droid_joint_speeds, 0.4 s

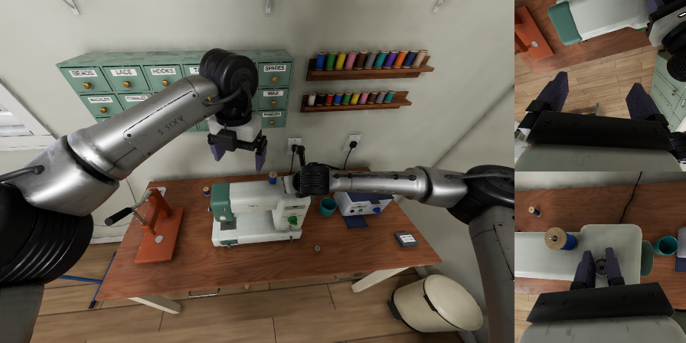R joints 96 55 -105 115 50 -65 -105, 581 -268 309, 64 -4 -77, -6 -100 0, 20. L joints 107 -1 -81 65 -78 103 30, 543 -85 510, 2 -3 -100, -62 -78 1, 94. Torso joints 621. Base. Camera 237 -26 773, 67 -23 -71, -32 -95 0

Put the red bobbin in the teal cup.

[0.05, 0.01, 0.02, 0.01, 0.06, -0.03, -0.03, 1.00, 0.00, 0.00, 0.00, 0.00, 0.00, 0.00, 0.00, 0.00, 0.000, 0.000, 0.000, 0.000]
